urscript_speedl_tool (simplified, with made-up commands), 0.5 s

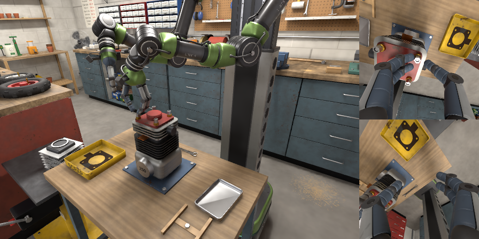R -282 239 834, 0 100 0, -28 0 96, 70, tips 0 -45 145, 12 43 147, -12 43 146. L -164 280 679, -2 100 -4, -89 0 45, 20, tips 0 19 146, 12 -18 147, -12 -18 147. Base. Camera 549, -2 44 90, 100 4 0

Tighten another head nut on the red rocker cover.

right: speedl(in_tool([0.000, 0.000, 0.000, 0.00, 0.00, 0.00]), a=5)
right: rq_move(113)
right: set_thumb([0.000, 0.000, 0.000])
right: set_index([0.000, 0.000, 0.000])
right: set_middle([0.000, 0.000, 0.000])
left: speedl(in_tool([-0.001, 0.000, 0.019, 0.00, 0.00, 0.00]), a=5)
left: rq_move(214)
left: set_thumb([0.000, 0.000, 0.000])
left: set_index([0.000, 0.000, 0.000])
left: set_middle([0.000, 0.000, 0.000])
set_base([0.000, 0.000, 0.000])
